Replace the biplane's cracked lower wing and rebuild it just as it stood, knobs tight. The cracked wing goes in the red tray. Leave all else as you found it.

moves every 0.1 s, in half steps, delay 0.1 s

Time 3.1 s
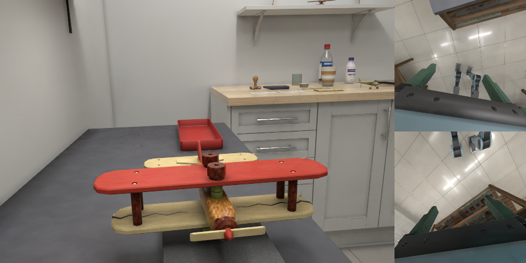C513 R660528333500600500463500407110e687486404 L607522270500600500537500593110e609479194

hold
B501499501
B503497503
B505494506
B507490510
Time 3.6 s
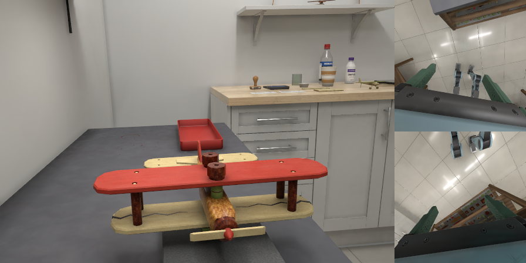C513 R660528334500600500464500407110e687486405 L607522271500600500537500593110e609479195

B510487513
B513485516
B516482519
B518479521
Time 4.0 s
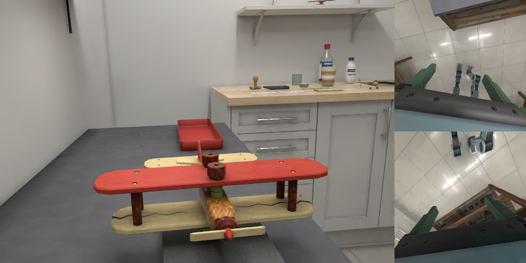C513 R656528338500600500467500406110e679486409 L605522273500600500533500594110e610479197

B520477524
B522475526
B524472529
B525470531
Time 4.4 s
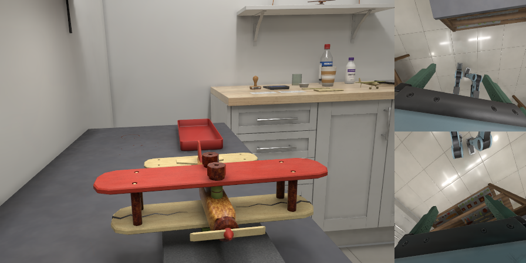C513 R644528346500600500475500403110e665486418 L600522277500600500525500597110e611479201

B527469533
B528467534
B530465536
B531465537
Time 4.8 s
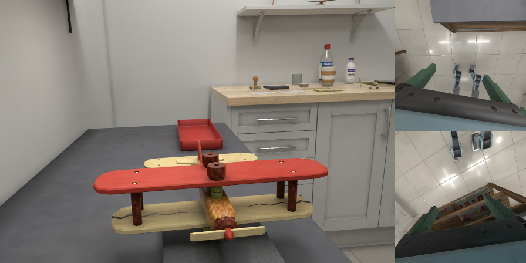C513 R631528355500600500485500401110e644486428 L593522281500600500515500599110e612479207

B532464539
B532463539
B532463539
B532463539
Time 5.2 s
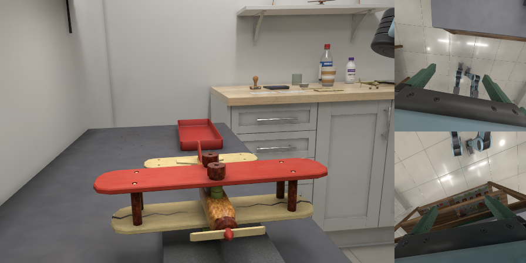C513 R613528363500600500497500400110e618486437 L585522285500600500503500600110e613479214

B533462539
B533463539
B532464538
B531465537
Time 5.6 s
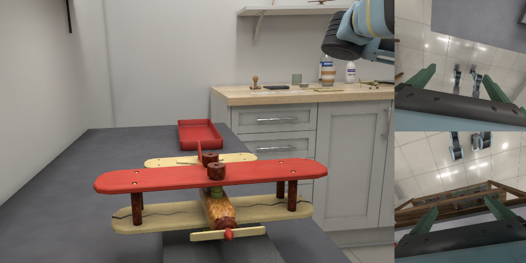C513 R595528369500600500509500400110e590486444 L576522289500600500491500600110e612479221

B530465536
B529467535
B527469533
B525470531
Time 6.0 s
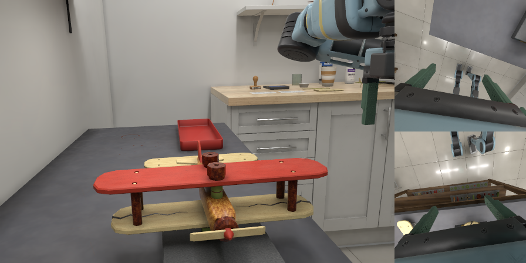C513 R577528373500600500520500402110e564486446 L567522291500600500480500598110e611479228

B524472529
B522474527
B520476525
B518479522
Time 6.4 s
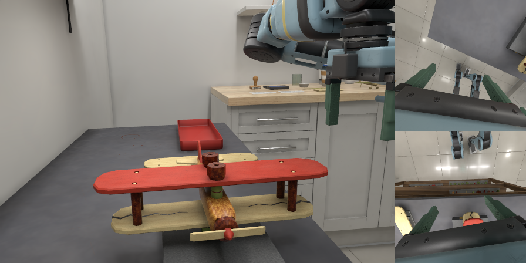C513 R563528374500600500529500404110e543486446 L561522292501600500472500596110e610479233

B516482519
B513484516
B510487513
B508490510
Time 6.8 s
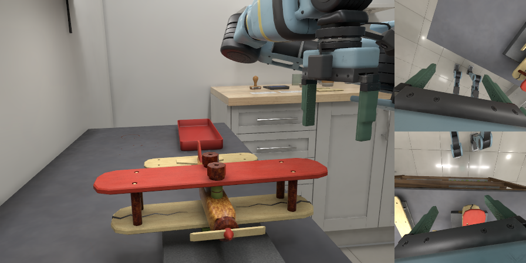C513 R554528374500600500534500406110e529486445 L556522292501600500466500594110e608479236

B506493507
B503496504
hold
hold
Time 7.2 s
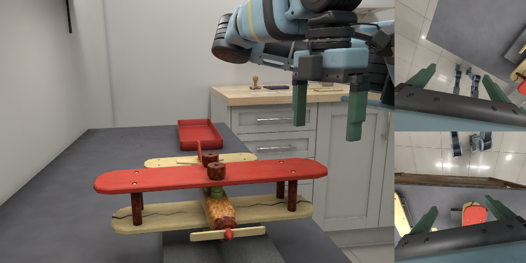C513 R551528375500600500536500407110e524486445 L555522292501600500464500593110e608479238

hold
hold
hold
R493500498500520500500
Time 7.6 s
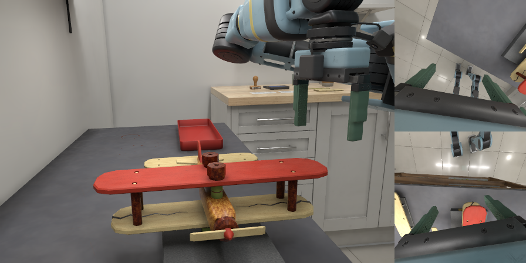C513 R552528375500600500536500407110e524486445 L555522292500600500464500593110e608479238

R485500495500544500500
R474500491500568500500
R465500491500588500500e505486506
R462500490500598500500e507482505
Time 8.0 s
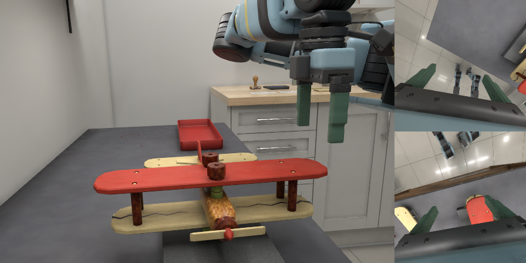C513 R547528373500600500497500400110e524485445 L555522292500600500464500593110e608479238

R462500490500600500460e505484503
R463500488500600500460e503488500
R463500488500602500460e503488497
R464500489498602501460e505486496
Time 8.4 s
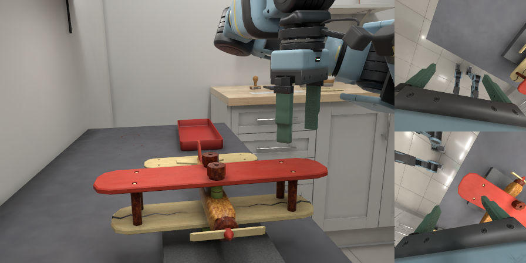C513 R539528371500600500428501430089e525482446 L555522292500600500464500593110e608479238

R462500490498600501460e504486499
R461500489500600500469e503484492
R463500488500600500500
R463500488500600500500
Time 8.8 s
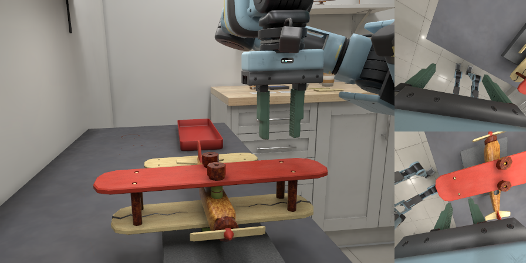C513 R530528368500600500400500501036e526479445 L555522292500600500464500593110e608479238

R462500490501600502500
R462500490501602502500
R464500489500600500500e504484489
R463500488500602500500e505480490
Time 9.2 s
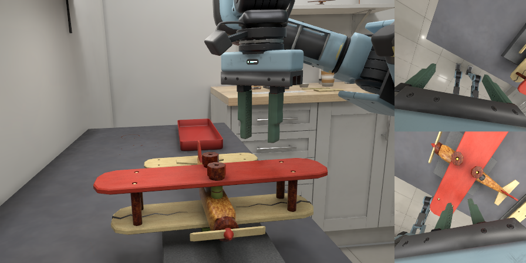C513 R522528366500600500429500570036e526477443 L555522292500600500464500593110e608479238

R463498488498602501500
R464500489500600500500
R462502490500600500500
R463500488500600500500e503484482
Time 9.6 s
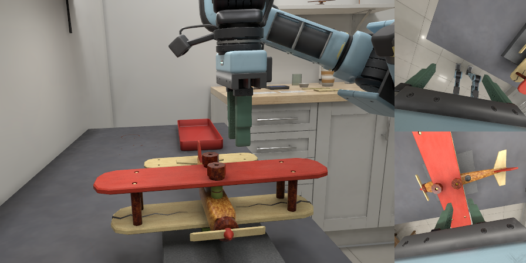C513 R514528363501600500498500600036e526474440 L555522292500600500464500593110e608479238

R464500489500600500500
R464500489501598502500
R465500491501594502500
R472498492500574500500
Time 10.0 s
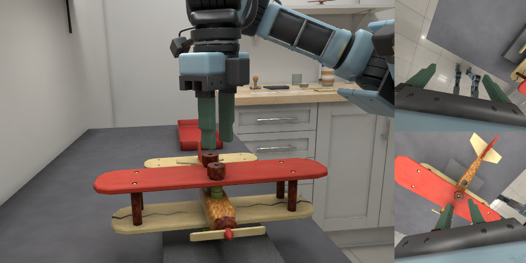C513 R507529361500600500560500580036e527471435 L555522292500600500464500593110e608479238

R482500495500548500500
R492500497498524501500
hold
hold
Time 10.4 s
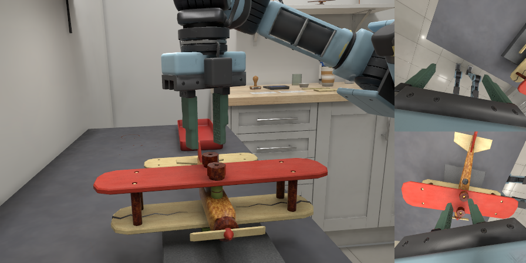C513 R502528360500600500587500549036e527470433 L555522292500600500464500593110e608479238

R500500500500500500500
hold
R501502502
R506506510502498499500
R509512519
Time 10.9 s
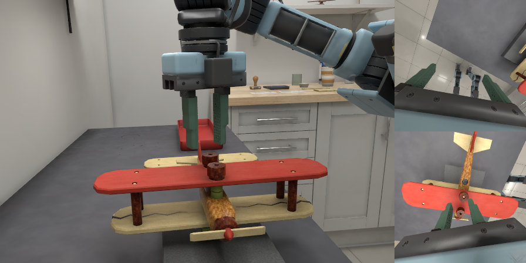C513 R503529360500600500587500549036e527470433 L555522292500600500464500593110e608479238

R506522516
R502528509e500504506
R503530503
R502526499
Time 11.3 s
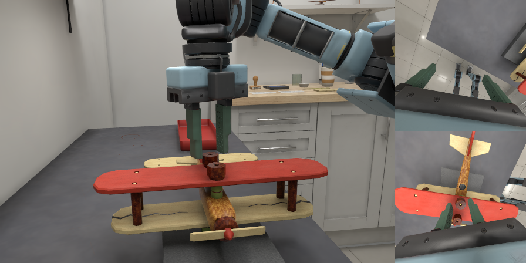C513 R504534363501600500587499550036e527471436 L555522292501600500464500593110e608479238

R500516500
hold
R500500500
R500500500501500502464
hold
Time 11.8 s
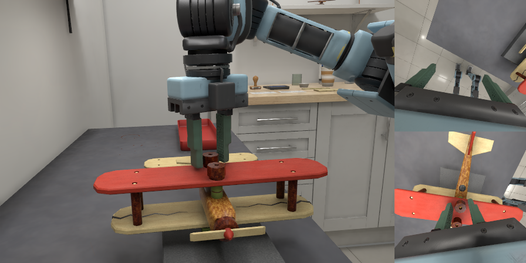C513 R504537363501600500587499550036e526473436 L555522292500600500464500593110e608479238

hold
hold
hold
hold
R500500500499454498500
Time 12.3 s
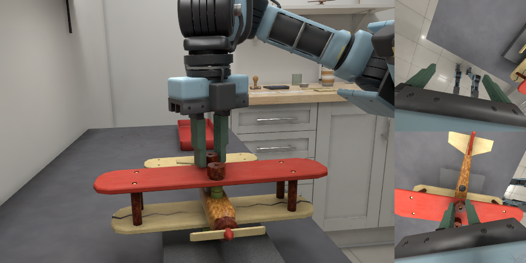C513 R504537363500600501587499550025e526472436 L555522292500600500464500593110e608479238

R500500500499408498500
R500500500500392500500
R500500500500392500500e494516502
R500500500500392500500
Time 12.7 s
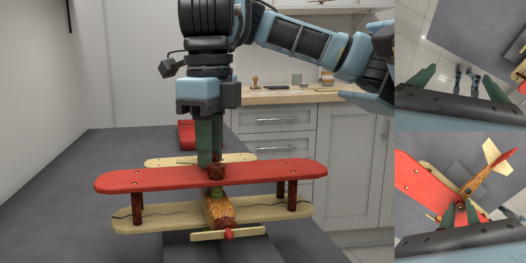C513 R504537363500600501538499592025e525476436 L555522292500600500464500593110e608479238

R500500500500390500500
R500500500502390499500e497508500
R501500502502392499500
R501500502502392499500
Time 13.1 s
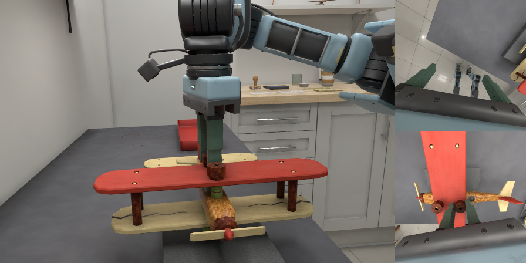C513 R504537363500600501458499591025e524479437 L555522292500600500464500593110e608479238

R501500502502392499500
R501500502500392500500
R501500502500392500500e497510500
R501500502502390499500
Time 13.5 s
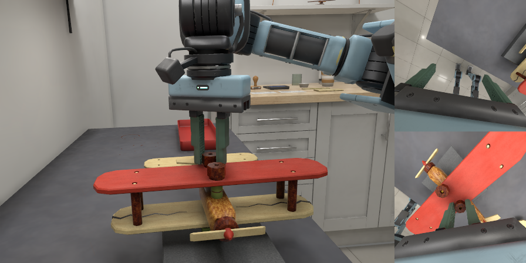C513 R504536363500600500405500531025e523482437 L555522292500600500464500593110e608479238

R501500502502390499500
R501500502500392497500e497510500
R498500501500392497500
R498500501500392500500
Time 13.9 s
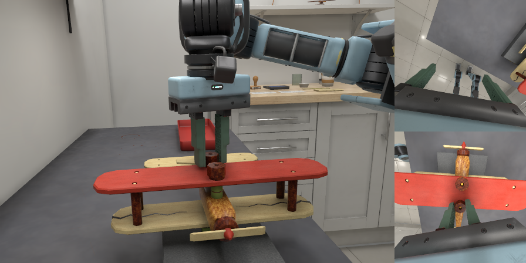C513 R504536363500600500413500451025e522485437 L555522292500600500464500593110e608479238

R498500501500392500500e498508501
R498500501500392500500
R498500501500392500500
R498500501502392499500
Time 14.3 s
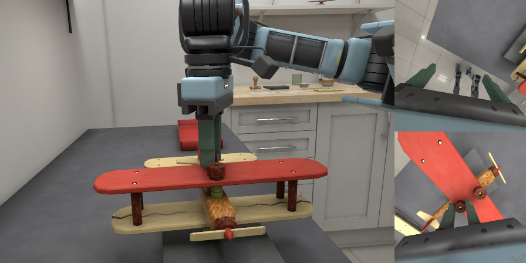C513 R504536363500600500468500405025e522487437 L555522292500600500464500593110e608479238

R500500500502392499500e499506498
R500500500500392500500
R500500500500398500500
R500500500500436500500
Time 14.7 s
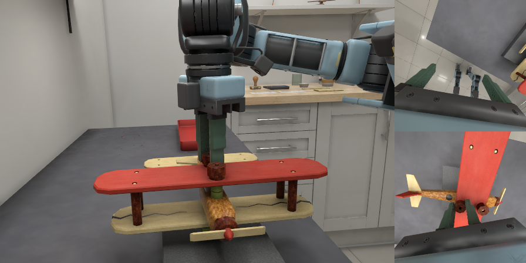C513 R504536363500600500547500412025e521489437 L555522292500600500464500593110e608479238

hold
hold
R499500498500500500500
hold
R500500500500500500510
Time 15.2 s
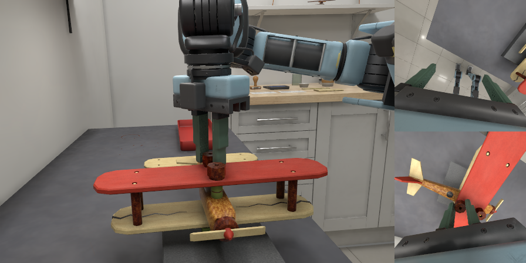C513 R504536363500600501570500429025e521490437 L555522292500600500464500593110e608479238

R500500500500500500509
hold
hold
R500500500500508500500
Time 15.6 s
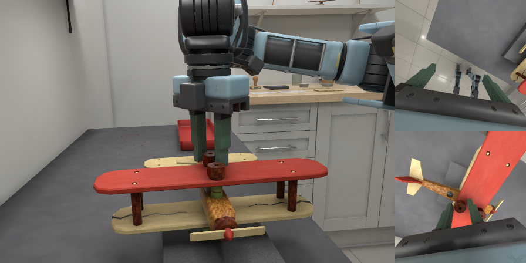C513 R504536363500600501570500429034e521490437 L555522292500600500464500593110e608479238

R500500500500546500500e502490499
R500500500500588500500
R500498500500608500500
R500500500500612500500
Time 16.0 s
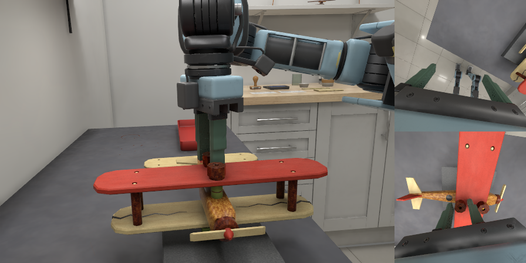C513 R504536363500600501532501405034e521489437 L555522292500600500464500593110e608479238

R500500500500610500500e503486500
R500500500500610500500
R500500500500610500500
R500502500500612500500
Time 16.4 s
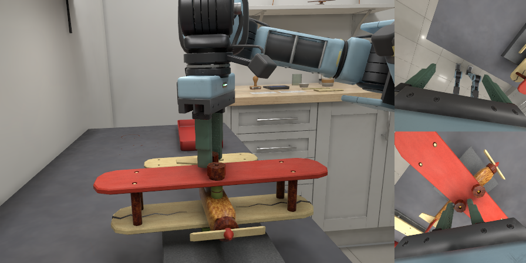C513 R504536363500600501451501413034e522487437 L555522292500600500464500593110e608479238

R500500500501612502500e504482499
R500500500500610500500
R500498500498610501500
R500500500500610500500
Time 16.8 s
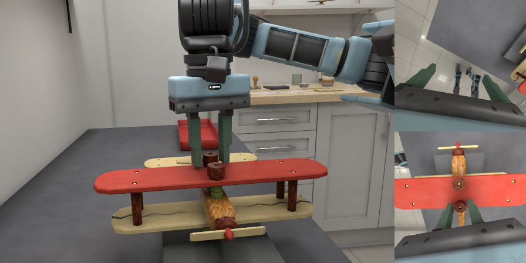C513 R504536363500600501405501470034e522484437 L555522292501600500464500593110e608479238

R500500500500612500500e504484499
R500500500501612502500
R500500500501610502500
R500500500500612500500
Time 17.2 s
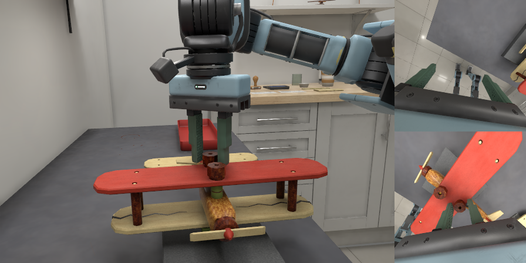C513 R504536363500600501420499560034e523481437 L555522292500600500464500593110e608479238

R500500500500612500500e506480498
R500500500500610500500
R500500500500610500500
R500500500501610502500
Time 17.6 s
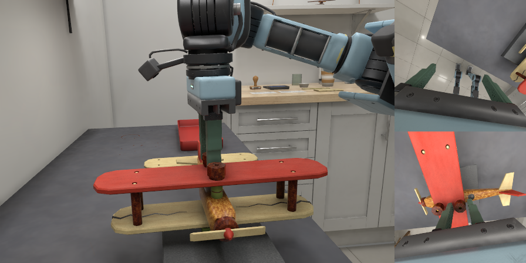C513 R504536363501600501492500600034e524478437 L555522292500600500464500593110e608479238

R500500500501610502500
R500500500500610500500e507480496
R500498500498612501500
R500498500500610500500
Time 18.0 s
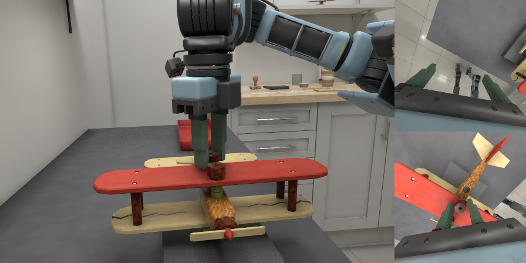C513 R504536363501600501561499579034e525475436 L555522292501600500464500593110e608479238

R500500500500610500500
R500500500501604502500
R500500500500564500500e506484495
R500500500500522500500
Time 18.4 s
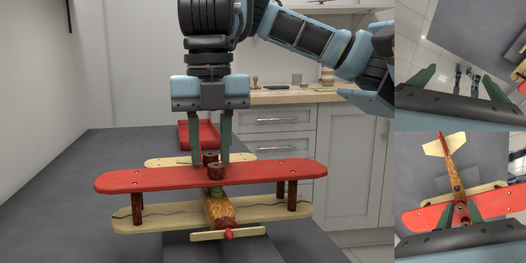C513 R504536363500600501600500503034e527471435 L555522292500600500464500593110e608479238

hold
hold
R500500500500498500467
hold
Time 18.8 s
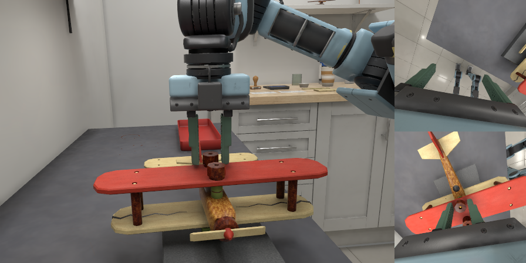C513 R504536363500600501600500499034e527470435 L555522292500600500464500593110e608479238

hold
hold
R500500500500492500500
R500500500500454500500
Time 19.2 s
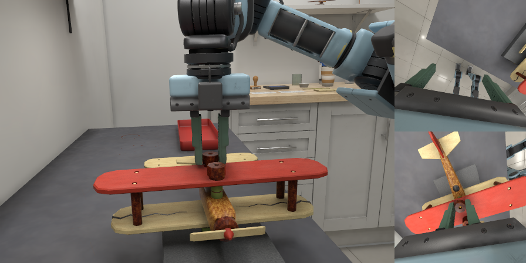C513 R504536363500600501600500500025e527470435 L555522292500600500464500593110e608479238

R500500500500412500500
R500500500500394500500
R500500500499388498500e493518504
R500500500500390497500
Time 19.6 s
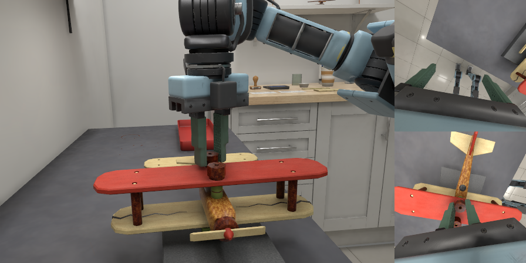C513 R504536363500600500579500561025e526473436 L555522292500600500464500593110e608479238

R500500500502390499500
R500500500500388500500
R500500500500390500500e496512501
R500500500500388500500
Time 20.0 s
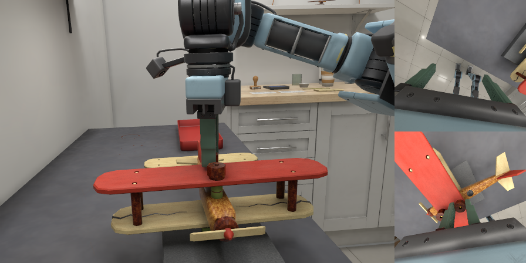C513 R504536363500600500517500598025e524477437 L555522292500600500464500593110e608479238

R500500500500388500500
R500500500502388499500
R500500500502388499500e497510500
R500500500500390500500
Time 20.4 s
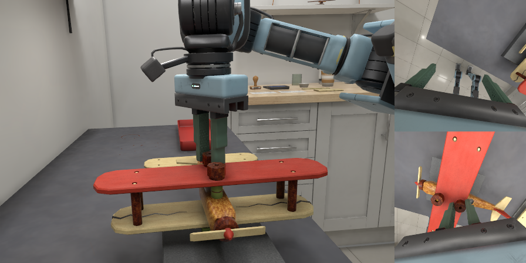C513 R504536363500600501430500571025e523481437 L555522292500600500464500593110e608479238

R500500500500390500500
R500500500500388500500e497510500
R500502500500388500500
R500502500500390500500
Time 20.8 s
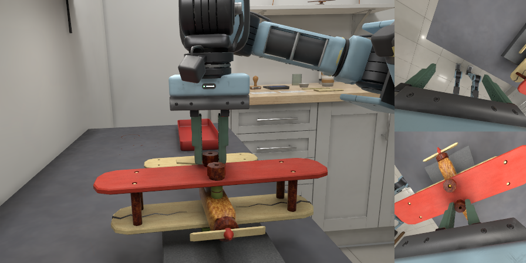C513 R504536363500600501400500494025e523483437 L555522292500600500464500593110e608479238

R500500500502390499500
R500500500502388499500e498508501
R500500500499388498500
R500500500499390498500
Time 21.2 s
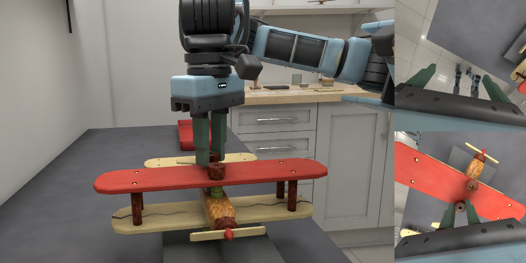C513 R504536363500600501438500422025e522486437 L555522292500600500464500593110e608479238

R500502500502388499500e497510497
R500502500502390499500
R500500500500390500500
R500500500500388500500e499506498
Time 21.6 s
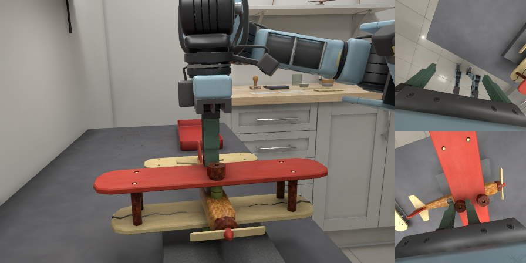C513 R504536363500600500517500401025e522488437 L555522292500600500464500593110e608479238

R500500500502396499500
R500500500500434500500
R500502500500478500500
hold
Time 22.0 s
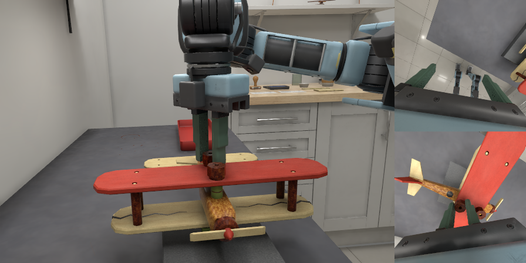C513 R504536363500600500570500429025e521490437 L555522292500600500464500593110e608479238

hold
R500502500500500500510
R500502500500500500509
R500500500
